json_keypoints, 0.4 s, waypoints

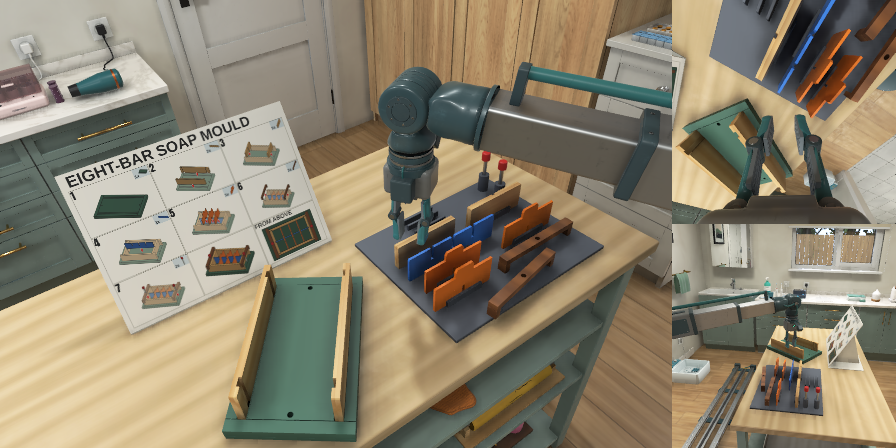R 442 -662 147, 1 0 -100, -55 83 0, 27. Base. Camera 810 -191 657, -35 -70 -63, -85 52 -10
{"arm": {"points": [441.6, -662.3, 267.0, 455.5, -682.1, 147.1, 429.4, -642.7, 146.9]}, "base": [0.0, 0.0, 0.000]}

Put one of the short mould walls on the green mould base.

{"arm": {"points": [276.4, -700.5, 266.2, 281.8, -723.8, 146.2, 271.2, -677.6, 146.2]}, "base": [-0.1, 0.0, 0.000]}
